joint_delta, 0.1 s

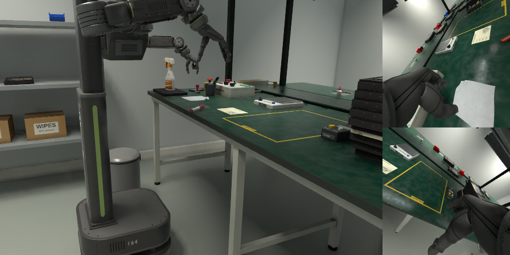R joints 97 136 -84 136 -95 65 -163, 255 -482 1038, 0 0 -100, 97 -26 0, 81, tips 13 -10 103, 18 89 104, 3 90 105, -11 90 102, -24 88 86. L joints 55 67 -59 91 90 -54 -22, 547 334 916, -1 -1 -100, -78 62 0, 28, tips 12 -12 104, 13 -68 106, 5 -37 62, -8 -35 53, -18 -34 48. Torso joints 716. Camera -255 -1441 1088, 39 88 -27, 91 -41 1

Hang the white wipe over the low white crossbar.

L496423463422490537442502t500501500i500499500m500500500r500500502l500500500
